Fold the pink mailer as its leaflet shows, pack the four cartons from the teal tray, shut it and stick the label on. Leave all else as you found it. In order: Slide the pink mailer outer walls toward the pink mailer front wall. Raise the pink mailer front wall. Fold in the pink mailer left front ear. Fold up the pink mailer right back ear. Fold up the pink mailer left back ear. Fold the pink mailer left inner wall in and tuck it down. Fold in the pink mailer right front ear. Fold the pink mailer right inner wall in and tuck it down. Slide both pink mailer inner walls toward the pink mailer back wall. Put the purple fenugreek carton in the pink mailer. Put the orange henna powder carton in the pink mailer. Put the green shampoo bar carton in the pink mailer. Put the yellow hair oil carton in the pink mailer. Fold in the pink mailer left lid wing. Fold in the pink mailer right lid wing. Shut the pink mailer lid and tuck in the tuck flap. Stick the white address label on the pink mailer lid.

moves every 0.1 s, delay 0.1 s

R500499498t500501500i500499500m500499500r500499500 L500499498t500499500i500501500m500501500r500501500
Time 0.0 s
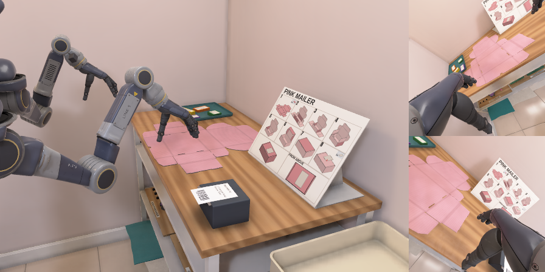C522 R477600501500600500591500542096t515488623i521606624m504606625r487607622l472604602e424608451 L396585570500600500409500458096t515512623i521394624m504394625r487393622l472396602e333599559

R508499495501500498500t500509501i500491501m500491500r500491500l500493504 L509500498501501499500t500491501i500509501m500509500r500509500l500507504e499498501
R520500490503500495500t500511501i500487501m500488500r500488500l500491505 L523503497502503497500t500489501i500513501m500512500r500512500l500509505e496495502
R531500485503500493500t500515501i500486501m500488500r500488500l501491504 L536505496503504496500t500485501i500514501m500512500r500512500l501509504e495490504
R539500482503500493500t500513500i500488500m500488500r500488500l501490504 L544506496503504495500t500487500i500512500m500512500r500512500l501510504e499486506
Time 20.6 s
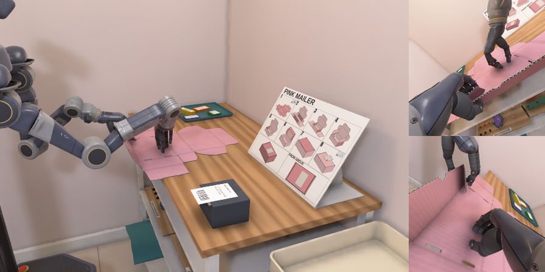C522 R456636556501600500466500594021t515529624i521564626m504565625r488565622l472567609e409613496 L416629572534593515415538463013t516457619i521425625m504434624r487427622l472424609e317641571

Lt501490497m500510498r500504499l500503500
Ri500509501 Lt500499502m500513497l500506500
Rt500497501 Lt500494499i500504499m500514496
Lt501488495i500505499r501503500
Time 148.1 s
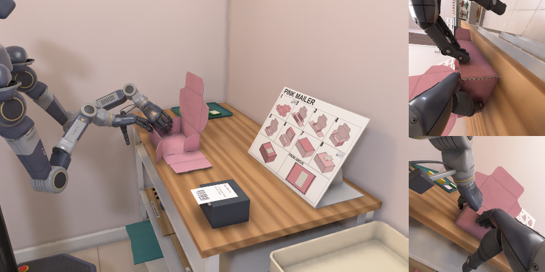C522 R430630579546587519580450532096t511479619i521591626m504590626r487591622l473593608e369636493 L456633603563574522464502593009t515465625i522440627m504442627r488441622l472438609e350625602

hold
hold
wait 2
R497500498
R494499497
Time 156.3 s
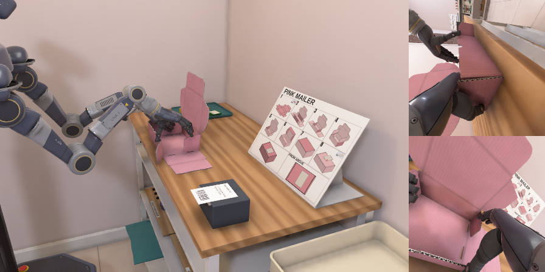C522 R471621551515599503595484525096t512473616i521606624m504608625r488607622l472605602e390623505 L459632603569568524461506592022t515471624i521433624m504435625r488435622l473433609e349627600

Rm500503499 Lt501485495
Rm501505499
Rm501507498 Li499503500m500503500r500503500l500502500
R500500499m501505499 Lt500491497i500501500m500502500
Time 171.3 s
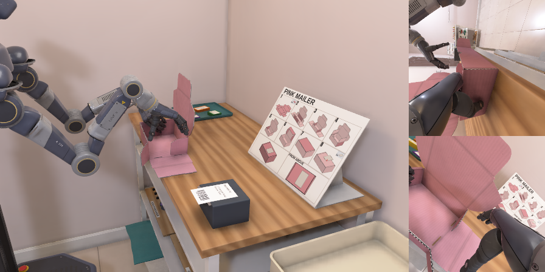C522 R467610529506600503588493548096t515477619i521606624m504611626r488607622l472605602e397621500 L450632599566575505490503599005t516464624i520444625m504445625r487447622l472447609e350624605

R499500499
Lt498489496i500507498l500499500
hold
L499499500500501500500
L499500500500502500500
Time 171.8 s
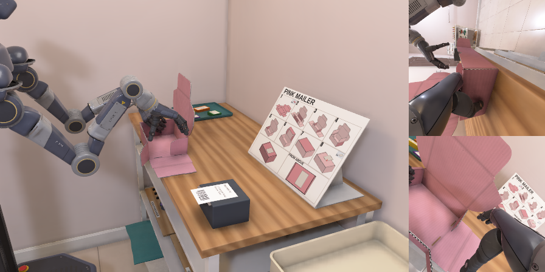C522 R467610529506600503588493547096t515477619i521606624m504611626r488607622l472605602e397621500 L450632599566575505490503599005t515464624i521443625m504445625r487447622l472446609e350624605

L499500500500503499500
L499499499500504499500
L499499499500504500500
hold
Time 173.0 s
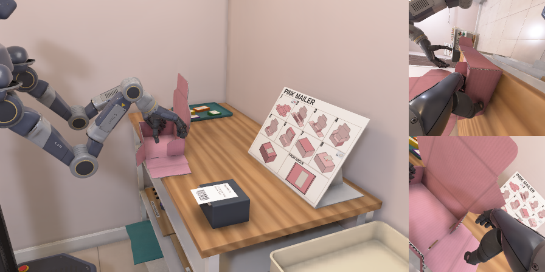C522 R467613529506600503588493547069t515505625i521587625m504591625r488590622l472593608e396623500 L449631598553585504488502599011t516467625i521440626m504442625r487444622l472444609e355619608

R499505500t500502500m500495500r500496500l500497501 L498499492500493517500t500515500i500484500m500485500r501484499l500480500
R499505500t500503500i500499500l500498501 L498499493499492517500t500522499i500478499m500481500r501480500l499478501
Rt500504500i500497500m500498500 L498499493499492517500t500526500i500474500m500478501r501478501l499472499
Rt500515500i500491500m500497500 L498499494499493517500t500527500i500474500m500476501r500472500l500477497
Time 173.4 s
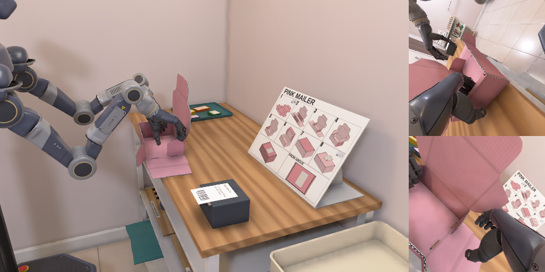C522 R467615530506600503588493547063t515508625i521585625m505586625r488586622l473589609e394624499 L447632595528596508477499597054t515489624i521418626m504422625r488422622l471418610e362613608

Rt500504500i500498500m499498500l500499500 L498499493499493517500t500522499i500476498m500474500r500471499l501482494
Rt500497500i500503500m499500500l499502499 L498500493500493515500t500514498i500486498m500480499l501487494
L499507496500496509500
Rm500501500l499503499 L499514499t500503499
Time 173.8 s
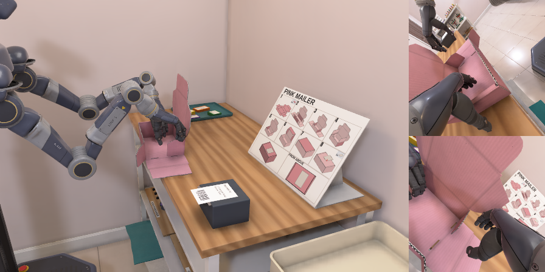C522 R467615529506600503588493547060t515510625i521585626m504585625r488586622l473586610e394624499 L446633593506599509469494595096t515511623i521394624m504395625r488394621l472398604e368608607

L499516500l500497498
L499514500
L498513499m500499501
hold
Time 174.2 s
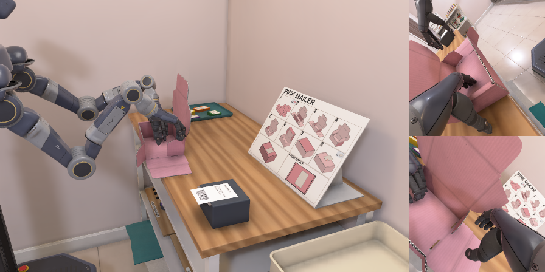C522 R467615529506600503588493547062t515508625i521586626m504586625r488586622l473586610e394624499 L446636593508599507469496595096t515512623i521394624m503394624r488393621l473398603e366610607

hold
L499511500i501499500
Lm501498502
R500500499 Lm501498503
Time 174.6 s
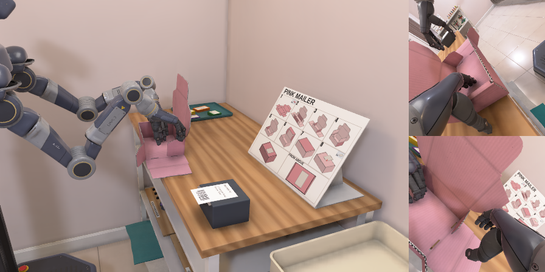C522 R467615530506600503588493547062t515508625i521586626m504586625r488586622l473586610e394624499 L446636593509599505469498595096t515512623i521394624m504394624r488393621l473398603e366610607

hold
R501500499
hold
hold
hold
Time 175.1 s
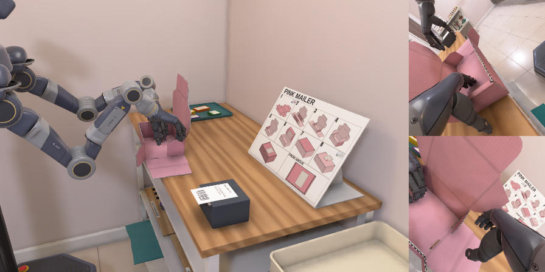C522 R467615529506600503588493547062t515508625i521586626m504586625r488586622l473586610e395624499 L446636593509599505469498595096t515512623i521394624m504394625r488393621l473398603e366610607

R499510499 Lm500497501
R497520498
R497523497
R496521499 Ll499498499
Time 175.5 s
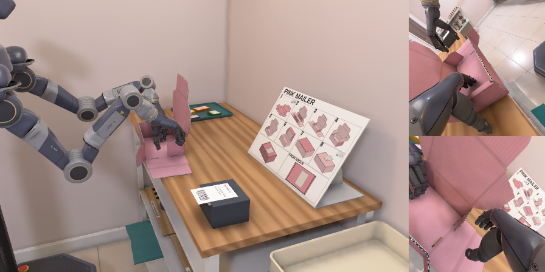C522 R466622529506600503588493547062t515508625i521586626m504586625r488586622l473586610e390628496 L446636593509599505469498595096t515512623i521394624m504394625r488393621l473398603e366610607

R489513507
R483503516
R483499523500502500500
R488500527500505500500
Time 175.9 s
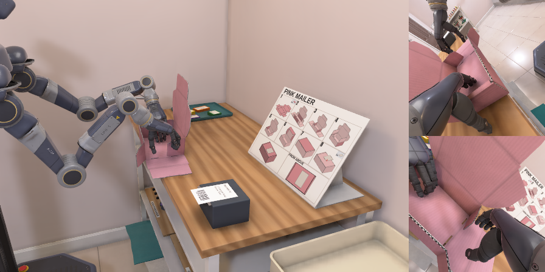C522 R460625535507600503589493546062t515508625i521586625m504586625r488586622l473586610e386630496 L446636593509599505469498595096t515512623i521394624m504394625r488393621l472396602e366610607

R494502528502507497500 Lm501497501
R499504527503509493500
R503505524504509489500
R506506521505508487500 Lm500496501
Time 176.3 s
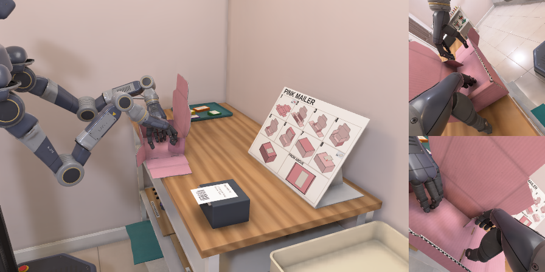C522 R459626547517598506593482534062t515508625i521585626m504586625r488586622l473586610e381631498 L446636593509599505469498595096t515512623i521394624m504394625r488393621l472396602e366610607

R508506517505506487500
R509506513504504488500
R510505509503502491500
R509503507502500495500
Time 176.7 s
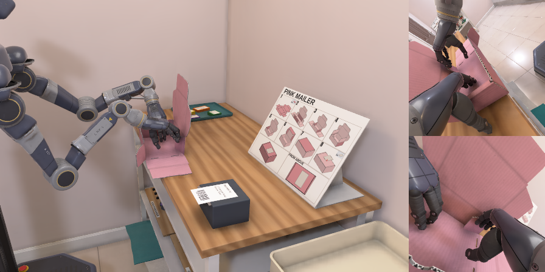C522 R464628554534594510590465526062t515508625i521585626m504585625r488586622l473586610e377633496 L446636593509599505469498595096t515512623i521394624m504394625r488393621l472396602e366610607

R505502503501499498500
R502501500
Rm501503500
R500500498
R494498493498499505500
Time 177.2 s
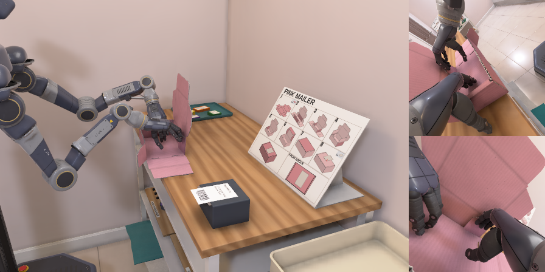C522 R465629555536593511589462526061t515508625i521586625m504584625r488586622l473586610e377634495 L446636593509599505469498595096t515512623i521394624m503393625r488393621l472396602e366610607

R488495486496498511500m501503500
R490494484496497512500m500502500 Lm502498502
R494495484496495511500m500501500
R496496484496494511500m499499500
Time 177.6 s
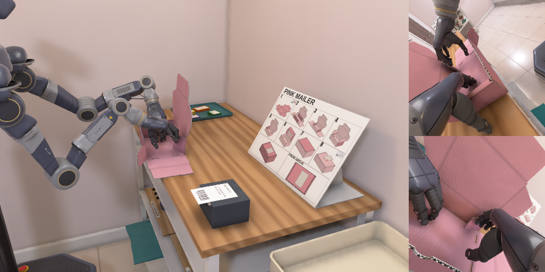C522 R460627550523597507592476531063t515508625i521585626m505587625r488586622l473586610e380632497 L446636593509599505469498595096t515512623i521394624m504393625r488393621l472396602e366610607

R496495483497494510500
R499496476497492508500
R503496470497491506500e509496499 Lm501498501
R507494470499493504500
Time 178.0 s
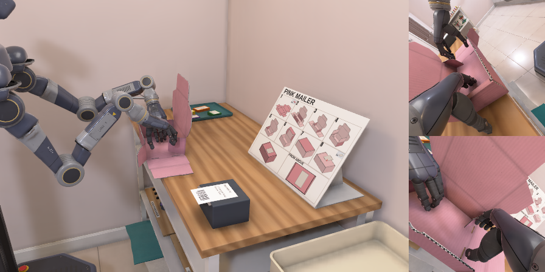C522 R459625542510599504591489540063t515508625i521585626m504586625r488586622l473586610e383630498 L446636593510599505469498595096t515512623i521394624m504393626r488393621l472396602e366610607

R509489475500495502500
R507480481
R502474487 Lm501498500
R500479493
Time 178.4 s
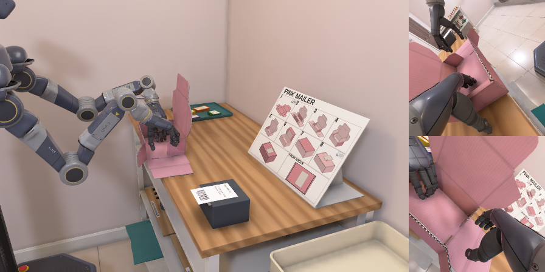C522 R461620531506600504588493547063t515508625i521586625m504586625r488586622l473586610e389628498 L446636593509599505469498595096t515512623i521394624m504393626r488393621l472396602e366610607

R500489496 Lm501499500
hold
R500499499
hold
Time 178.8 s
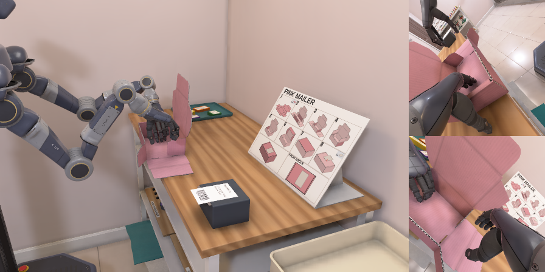C522 R461614529506600504588493547063t515508625i521586625m504586625r488586622l473586610e392625499 L446636593509599505469498595096t515512623i521394624m504393624r488393621l472396602e366610607

Lm501499502
hold
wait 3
R488495495501502497500 Lm502499502
R474490491502504494500
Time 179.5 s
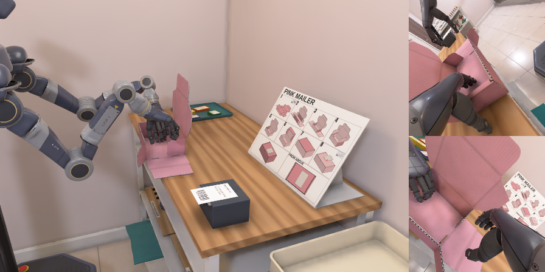C522 R459613529508600504588491546063t515508625i521586625m504586625r488586622l473586610e391626499 L446636593509599505469498595096t515512623i521394624m504393625r488393621l472396602e366610607

R464488488503504493500
R459489487503504493500
R456494486503504494500
R455500486503504494500
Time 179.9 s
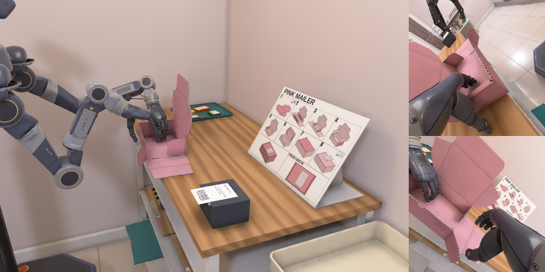C522 R442608524520598508589479540063t515508625i521586625m504586625r488586622l473586610e380633494 L446636593509599505469498595096t515512623i521394624m504393625r488393621l472396602e366610607

R456509486502504494500
R460518488502504494500
R470528491503504494500
R480535493503504494500
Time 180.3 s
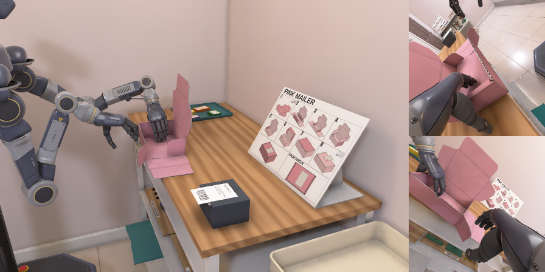C522 R425616519530595510589468533063t515508625i521586625m504586625r488586622l473586610e358640474 L446636593509599505469498595096t515512623i521394624m504393625r488393621l472396602e366610607

R490538496503504494500
R498537499503504494500
R512525501502502495500
R526510502
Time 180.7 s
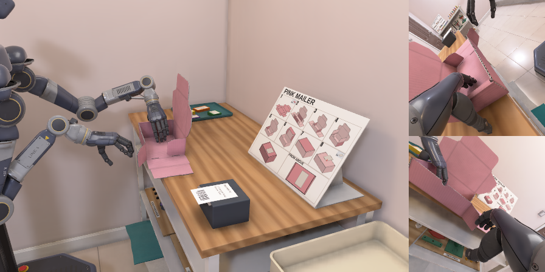C522 R425630518539591512587459527063t515508625i521586625m504586625r488586622l473586610e342637453 L446636593509599505468498595096t515512623i521394624m504394625r488393621l472396602e366610607

R532501502
R531499500
R529499503
R527499509
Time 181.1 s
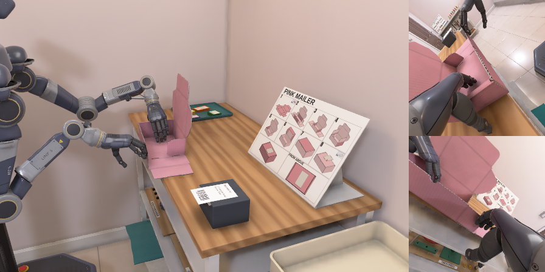C522 R439630519539591512587459527063t515508625i521586625m504585625r488586622l473586610e349640463 L446636593509599505469498595096t515512623i521394624m504394625r488393621l472396602e366610607

R523498516
R519498521
R512499525 Lm501499501
R506500527
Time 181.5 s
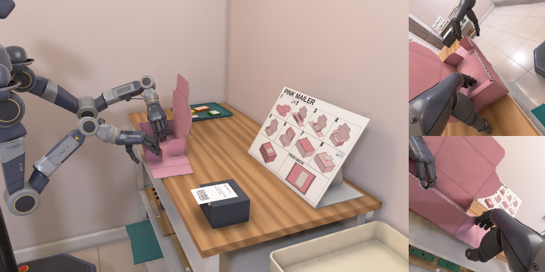C522 R447630528539591512587459527062t515508625i521585626m504586625r488586622l473586610e358640473 L446636593509599505469498595096t515512623i521394624m504394625r488393621l472396602e366610607

R500500528500500501500
R494499527
R488498524499500503500i500502500
R483498520498500506500
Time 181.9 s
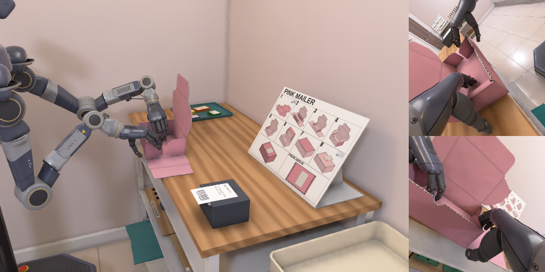C522 R445629540537592511588461527063t515508625i521586625m504586625r488586622l473586610e362640479 L446636593509599505469498595096t515512623i521394624m504394625r488393621l472396602e366610607

R481498515498500507500i501501500
R482499510498500507500 Lm501499502
R482500505i501499500
R483500502
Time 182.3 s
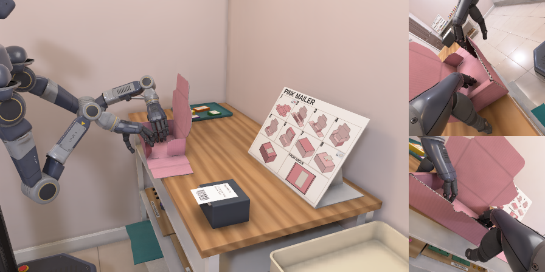C522 R436629545529595509591470528063t515508625i521587625m504586625r488586622l473586610e364639484 L446636593509599505469498595096t515512623i521394624m504393625r488393621l472396602e366610607

R489500500i500498500
hold
Ri500498500
R500501499500500501500i500498500l500502499
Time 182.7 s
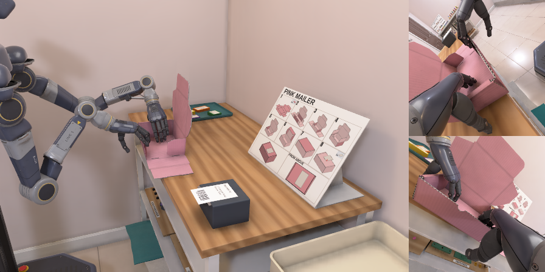C522 R434628545529595509591470528063t515508625i521587625m504586625r488586622l472587610e364639483 L446636593509599505469498595096t515512623i521394624m504393625r488393621l472396602e366610607

Ri500498500l500503499
R501501499500500500500
R512501496501500498500i500497500l499503498 Lm501500501
R526501492501500496500l499503498
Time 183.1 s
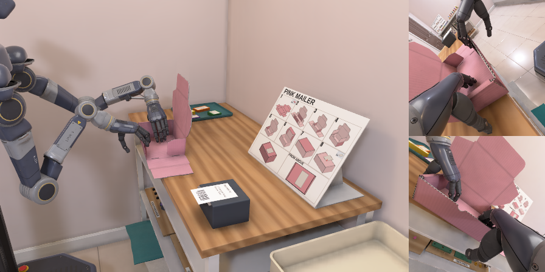C522 R434629545529595509591470528063t515508625i521586625m504586625r488586622l473588609e364639483 L446636593509599505469498595096t515512623i521394624m504393625r488393621l472396602e366610607

R530502484502500493500
R526502477503500491500l499503499
R517501478502500494500i500501500
R509500484501500497500
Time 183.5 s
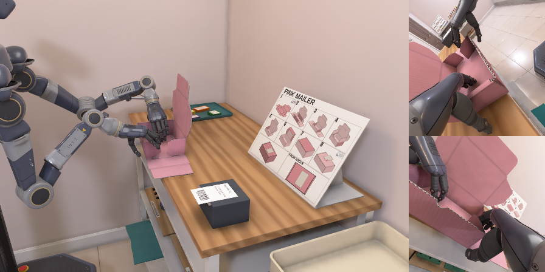C522 R447629537538592512588460527062t515508625i521584625m504586625r488586622l473588609e361640478 L446636593509599505469498595096t515512623i521394624m504394625r488393621l472396602e366610607

R505501486
R504500484
R503500487
R502500493 Lm502500502
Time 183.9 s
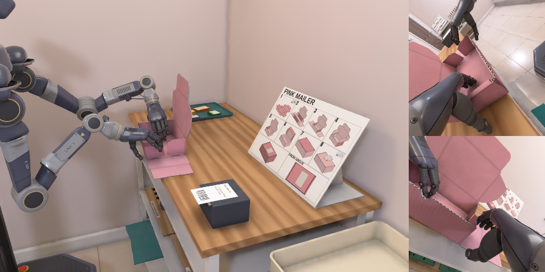C522 R448629531539591512587459527062t515508625i521585625m504586625r488586622l472589609e359640475 L446636593509599505469498595096t515512623i521394624m504394625r488393621l472396602e366610607

R501500497
hold
hold
R501501486501506497500
R503501472501512493500
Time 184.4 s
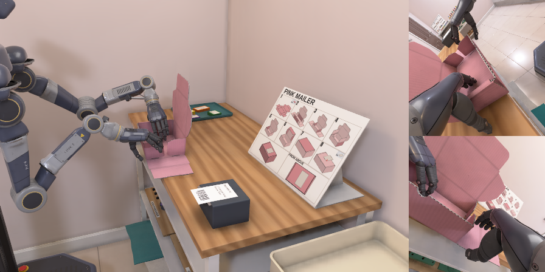C522 R449629530540591512587458526062t515508625i521585625m504586625r488586622l472589609e358640473 L446636593509599505469498595096t515512623i521394624m504393625r488393621l472396602e366610607

R504502463501514491500
R505505459500515491500
R508509457500515492500
R510514460501514492500
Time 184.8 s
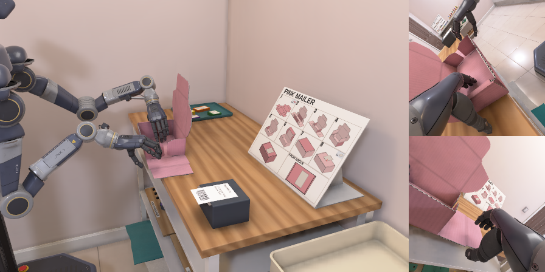C522 R451631513553585502585447506062t515508625i521585625m504586625r488586622l472589609e349640464 L446636593509599505469498595096t515512623i521394624m504394625r488393621l472396602e366610607

R511520468501514491500
R514521478500513492500
R523514494500508495500
R530502505
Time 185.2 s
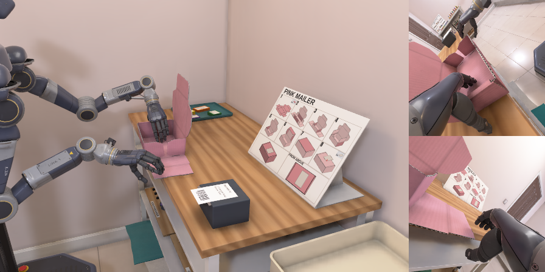C522 R457638500562578492577437490062t515508625i521585625m504586625r488586622l472589609e347639462 L446636593509599505468498595096t515512623i521394624m504394625r488393621l472396602e366610607

R521487506
R507474503
R500465505500502502500t500501500
R498460509501504504500 Lm501499501
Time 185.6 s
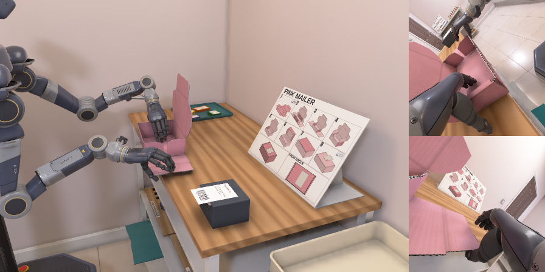C522 R465631502562578491577437489064t515507624i521585625m504586625r488586622l472589609e355641470 L446636593509599505469498595096t515512623i521394624m504394625r488393621l472396602e366610607

R497459517505503507500
R496463525508502509500t500503500e534493543
R495474533508501509500t501503500
R493488538506500508500
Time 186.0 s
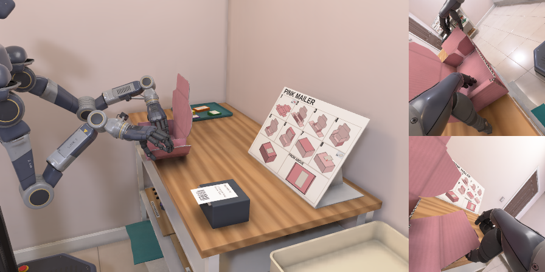C522 R463615511553584495582447480063t513507624i521585625m504586625r488586622l472589609e368638486 L446636593509599505469498595096t515512623i521394624m504393625r488393621l472396602e366610607

R493500538502498504500t503503500
R493509535498496501500t504502500 Lm502500502
R495508524498492498500
R497504512501488496500t504501500
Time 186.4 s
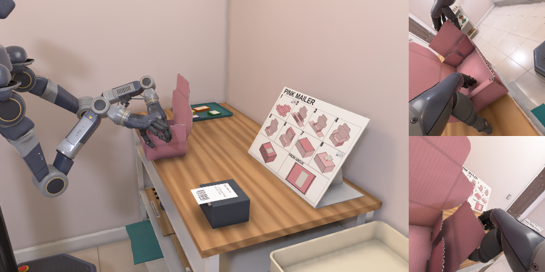C522 R460615526550587498586451484061t514510624i521585625m504586625r488586622l472589609e369637490 L446636593509599505469498595096t515512623i521394624m504393625r488393621l472396602e366610607

R498502506502487496500t503500500
R499502505502487496500 Lm502501502
R499502506502487496500t501499501
R498502506501487496500t501498501
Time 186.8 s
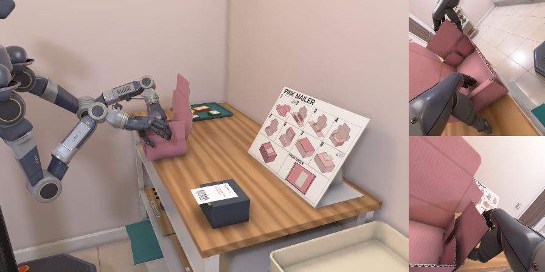C522 R459616530554584509584446498060t516510624i521585625m504586625r488586622l472589609e366639485 L446636593509599505469498595096t515512623i521394624m504393625r488393621l472396602e366610607

R498501507497486496500
R498501508493486495500t500498500
R497502509491486494500
R497502509490486494500
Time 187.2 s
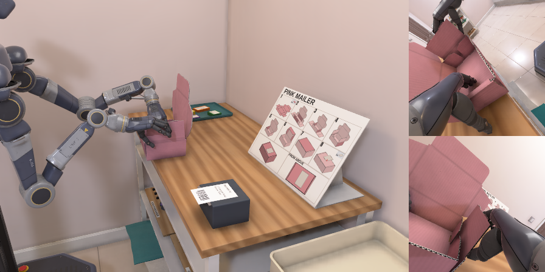C522 R458616534556581517578441521062t516508625i521585625m504586625r488586622l472589609e363640479 L446636593509599505469498595096t515512623i521394624m504393625r488393621l472396602e366610607

R498501509491486495500t499500499i500501500
R498502509491485495500
R498503507490485495500t499500500
R498503507489485494500 Lm502501501
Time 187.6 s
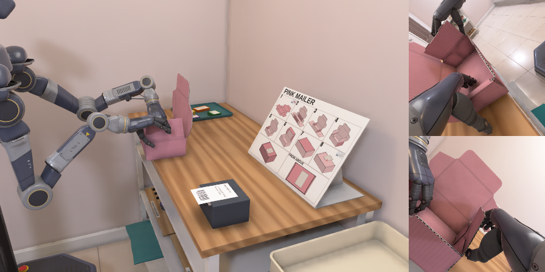C522 R457617538559579518566440546063t516508624i520586625m504586625r488586622l472589609e363640478 L446636593509599505469498595096t515512623i521394624m504393625r488393621l472396602e366610607

R498504509489485494500
R498504509490486495500i502499500
R498503506494491497500
Ri503499500 Lm503500502
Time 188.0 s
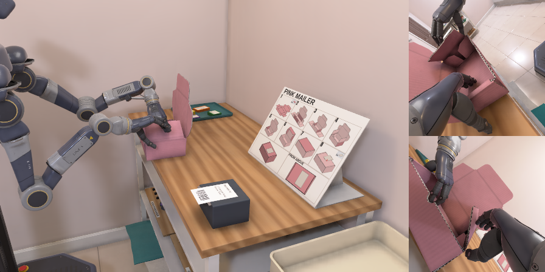C522 R457618540562576518549444566063t515508625i520586625m504586625r488586622l472589609e364640477 L446636593509599505469498595096t515512623i521394624m504394625r488393621l472396602e366610607

hold
hold
hold
hold
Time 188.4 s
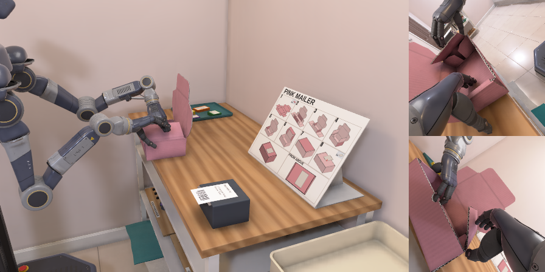C522 R457618541562576519548444567063t515508625i521586625m504586625r488586622l472589609e364640477 L446636593509599505468498595096t515512623i521394624m504393625r488393621l472396602e366610607

R502503502495494499500i502499501
R504505504490488496500
R504506505488485495500
R504507505488485495500i501501500 Lm502501502
